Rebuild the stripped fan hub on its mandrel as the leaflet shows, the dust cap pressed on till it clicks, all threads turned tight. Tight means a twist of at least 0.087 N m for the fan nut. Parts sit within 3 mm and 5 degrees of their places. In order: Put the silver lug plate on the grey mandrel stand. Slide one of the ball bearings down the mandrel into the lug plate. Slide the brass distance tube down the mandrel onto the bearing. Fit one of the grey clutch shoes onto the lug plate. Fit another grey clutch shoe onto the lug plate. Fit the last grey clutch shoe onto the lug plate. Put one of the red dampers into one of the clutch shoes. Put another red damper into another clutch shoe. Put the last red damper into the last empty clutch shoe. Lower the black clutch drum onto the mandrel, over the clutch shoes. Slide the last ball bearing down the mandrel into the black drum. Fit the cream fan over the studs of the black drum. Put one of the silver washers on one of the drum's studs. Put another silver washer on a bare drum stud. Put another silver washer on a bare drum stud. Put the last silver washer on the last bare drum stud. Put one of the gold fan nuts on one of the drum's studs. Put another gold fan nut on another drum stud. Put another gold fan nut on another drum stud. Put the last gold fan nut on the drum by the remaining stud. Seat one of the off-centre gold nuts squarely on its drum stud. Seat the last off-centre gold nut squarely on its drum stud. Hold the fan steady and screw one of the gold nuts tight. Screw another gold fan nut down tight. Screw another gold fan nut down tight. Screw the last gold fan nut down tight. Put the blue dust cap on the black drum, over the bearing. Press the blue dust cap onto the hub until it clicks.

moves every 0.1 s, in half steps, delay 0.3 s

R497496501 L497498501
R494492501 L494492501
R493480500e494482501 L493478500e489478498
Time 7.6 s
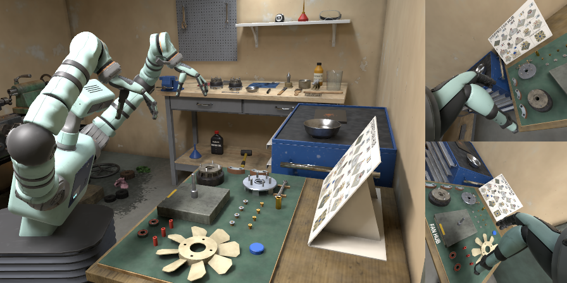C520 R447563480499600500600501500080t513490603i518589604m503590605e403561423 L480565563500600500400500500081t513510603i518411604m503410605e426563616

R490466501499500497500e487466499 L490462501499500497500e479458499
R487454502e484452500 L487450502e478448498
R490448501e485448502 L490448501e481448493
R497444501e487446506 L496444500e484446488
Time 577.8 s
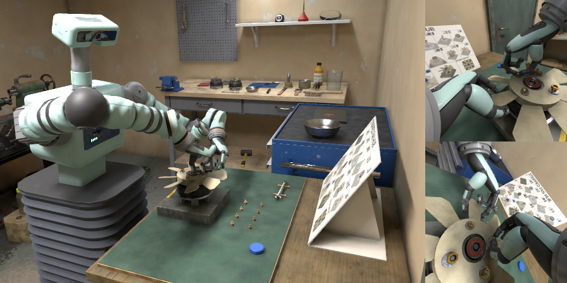C520 R490617499501600500599499517001t515529590i516549592m506537562e430546435 L496620517454576455430500572020t513484605i513440605m505464563e474617616

R496498500500522500500
R496498500500524500500m500500498
R496498502500522500500t501504498i501495498m500500498 Lt501495499
R496498502500522500500t501505498i501494497 Li501505499
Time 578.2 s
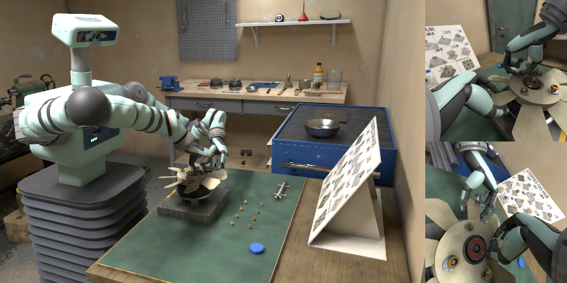C520 R490617499501600500600499510001t514529590i515548591m506537561e431546437 L496620517454576455430500572019t512483605i513439606m505464563e474617616

R496500500500524500500
R497500501500524500500
R497498501500524500500t502507497i501492496m500500498
R496498500500524500500e510484525
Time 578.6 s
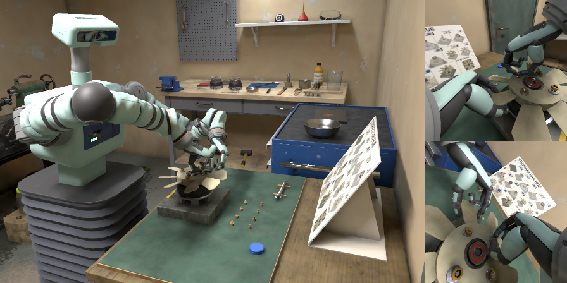C520 R490617499500600500600500492000t514529590i516548592m506537559e433544440 L496620517454576455430500572018t513482604i513439606m505464563e474617616

R496500500500522500500 Lt500497500
R496500500500522500500t502508497i501490495
R496500500500524500500t503509496i502490494m500500499
R496500500500524500500 Lt500498500
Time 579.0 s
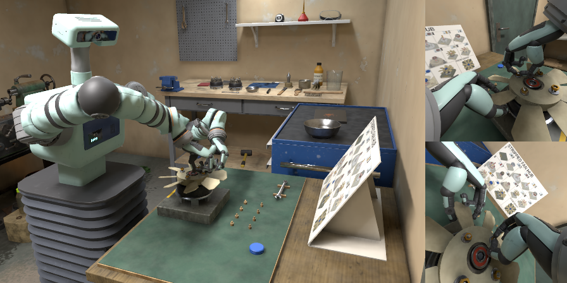C520 R490617499500600500597500474000t514529590i516548592m506537557e435541445 L496620517454576455430500572018t513481604i513439606m505464563e474617616

R496500500500524500500t504510495i502488493
R497500501500524500500 Lt501498499i500505498
R497500501497522501500t503511495i498488493m500500499
R497500498498514499500i500487492
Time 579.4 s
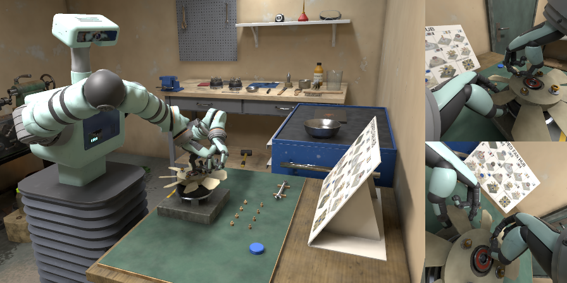C520 R490617499500600501591500458000t513530589i519547592m506537556e437539450 L496620517454576455430500572019t512482605i513438606m505464563e474617616

R495500497500506500500t505513493i501486491m500501499
hold
Li500506500
R497496498t505515492i503485490m500500499 Lt500499501
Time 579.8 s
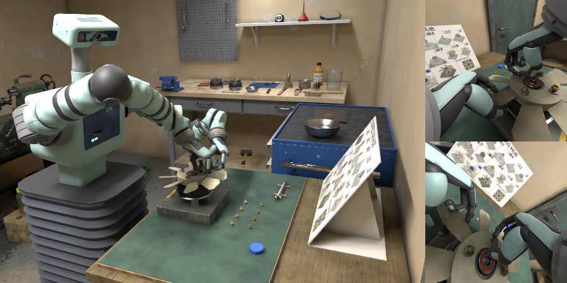C520 R490617500501600500583499445000t513530590i517548592m506537556e439537455 L496620517454576455430500572018t513482604i513438605m505464563e474617616

Lt500500501
Rt506516490
Rt506517490i504484489m500500499 Li501507499
Lt500499500
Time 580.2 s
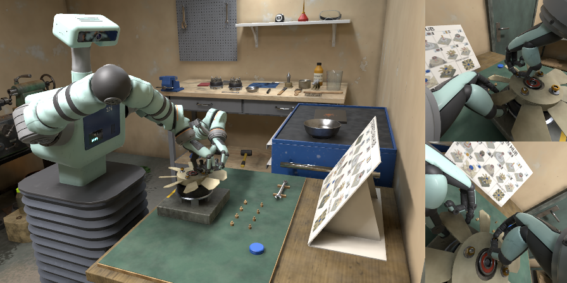C520 R490617500500600500583500444001t513529590i516547592m506538555e439537455 L496620517454576455430500572019t513482604i512438605m505464563e474617616

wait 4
Rt503509496i502491495 Lt500499499
Rt499500500i500499500
Rt500499500i500501500
Rt499498500i499502500
R496498500t500497500i500503500
Rt500496500i500503500
